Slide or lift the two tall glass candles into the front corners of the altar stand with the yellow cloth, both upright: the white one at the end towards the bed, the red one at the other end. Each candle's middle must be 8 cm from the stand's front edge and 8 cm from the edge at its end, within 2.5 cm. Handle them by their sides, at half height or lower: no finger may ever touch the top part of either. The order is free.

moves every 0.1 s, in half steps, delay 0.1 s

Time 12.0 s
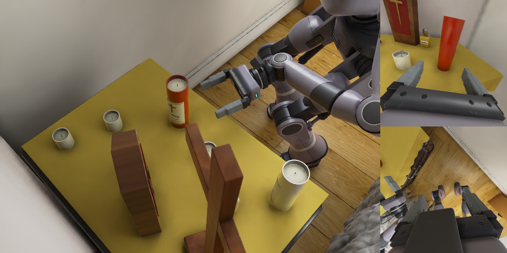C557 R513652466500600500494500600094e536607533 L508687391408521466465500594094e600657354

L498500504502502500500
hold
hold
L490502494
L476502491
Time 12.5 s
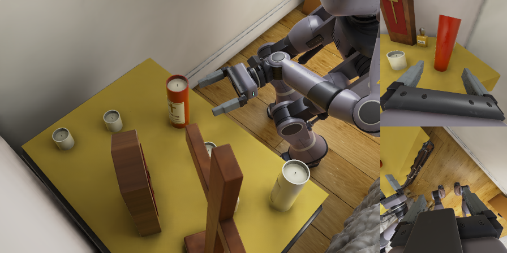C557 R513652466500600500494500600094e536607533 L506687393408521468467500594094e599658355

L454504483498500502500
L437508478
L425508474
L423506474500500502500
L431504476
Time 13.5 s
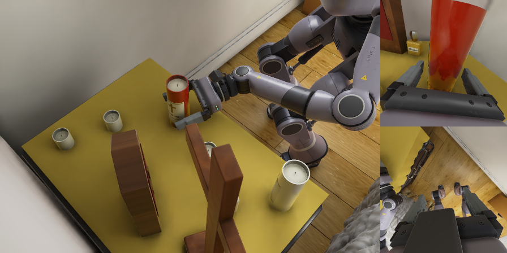C557 R513652466500600500494500600094e536607533 L482689384407519467467500594094e588660361

L500500502500500500460
L500500502500500500490
L500500502500500500490
L500500500500500500490
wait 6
L494494508
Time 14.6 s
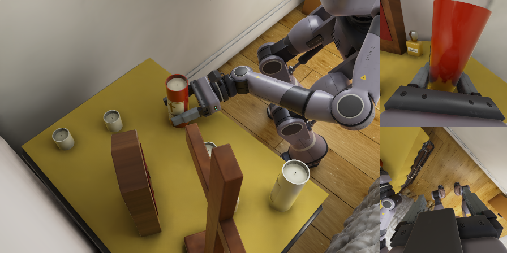C557 R513652466500600500494500600094e536607533 L481689384407519467467500594061e588660361

L486488516
L469486537500498500500
L455490551500496502500
L446492565500496502500
L446496567500496500500
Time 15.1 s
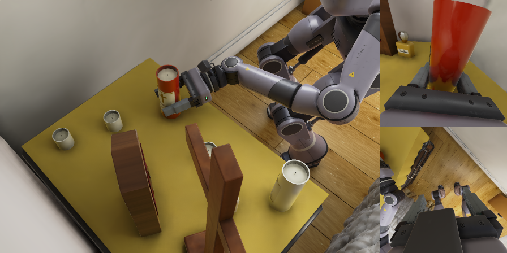C557 R513652466500600500494500600094e536607533 L474688392408519466465500594061e582662366

L444496569
L444498569500498500500
L448496565500498500500
L453498559500498500500
L463502545500498500500
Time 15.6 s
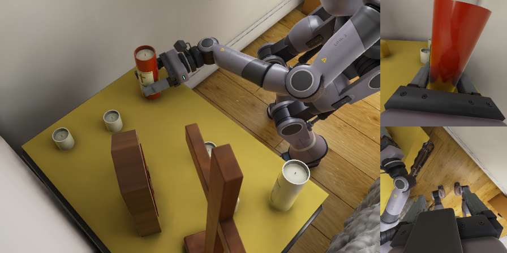C557 R513652466500600500494500600094e536607533 L459687409409520463462500593061e568665385

L471506537
L483510522
L490510512
hold
L500502502500498500500
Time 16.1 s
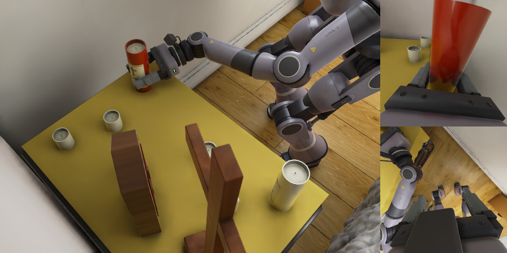C557 R513652466500600500494500600094e536607533 L453689416409519462462500592061e562664397

hold
hold
L500498500
hold
hold
hold
L500500500500500500534
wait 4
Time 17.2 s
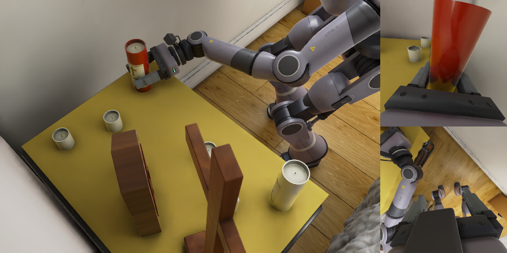C557 R513652466500600500494500600094e536607533 L453689416410519462461500592061e562664397

hold
hold
L508500502
L518500508
L538498515
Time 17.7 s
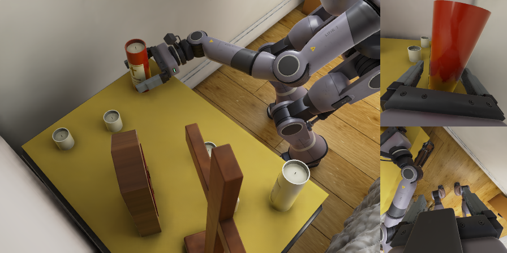C557 R513652466500600500494500600094e536607533 L454689416410519462461500592094e562665397

L557494523
L567490526
L571488528
L563490526
L551492521
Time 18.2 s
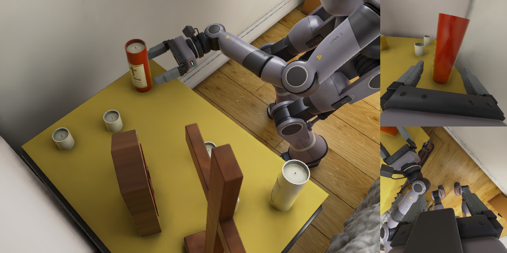C557 R513652466500600500494500600094e536607533 L468687422410520462461500592094e568669392

L534494515
L522496507
L510498504
hold
hold
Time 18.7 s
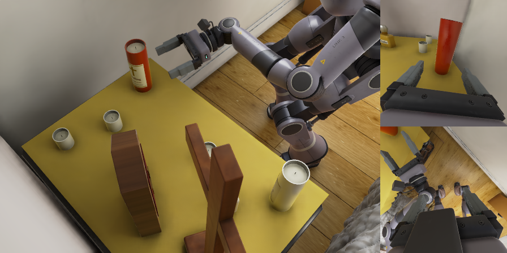C557 R514652466500600500494500600094e536607533 L477686425410519462461500592094e571671390

hold
hold
hold
hold
hold
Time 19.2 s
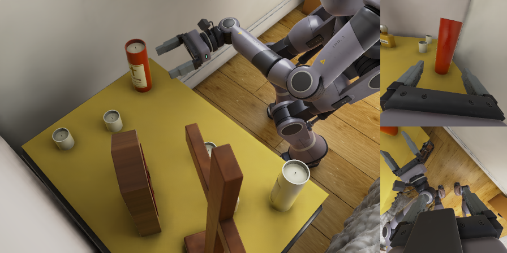C557 R513652466500600500494500600094e536607533 L477686426410519462461500592094e571671390

hold
hold
hold
hold
hold
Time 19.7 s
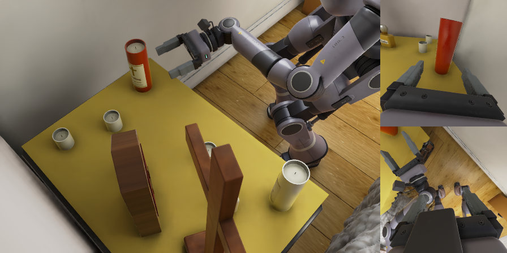C557 R513652466500600500494500600094e536607533 L477686426410519462461500592094e571671390

done
